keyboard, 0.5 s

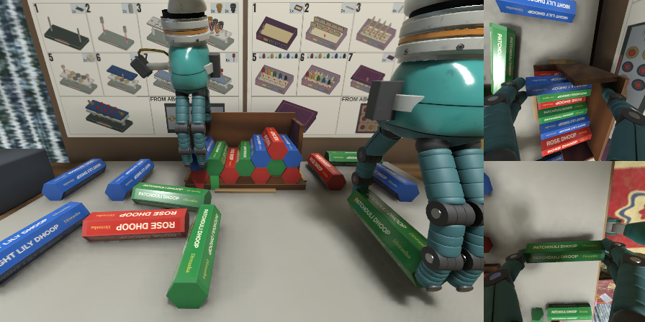R 154 132 185, 0 100 1, 0 1 -100, 110, tips 0 -64 146, 12 63 148, -12 63 147. L -73 90 376, 0 95 32, 2 -32 95, 117, tips 0 68 145, 12 -67 147, -12 -66 147. Base. Head 0 21. Camera 193, 0 35 94, 100 0 0

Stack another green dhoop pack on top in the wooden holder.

R> a30 r61 w55 x15 L> a1 r12 w7 i9 index 0 -1 -1
